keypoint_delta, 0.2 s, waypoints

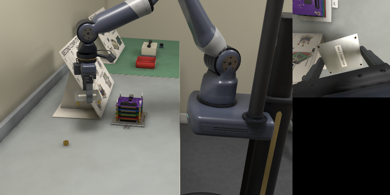R -188 466 1141, -1 100 0, 27 0 -96, 95. Base. Camera 605, 2 38 92, 100 -4 0

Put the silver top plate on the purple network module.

R532493522553500497453500506 B500500500
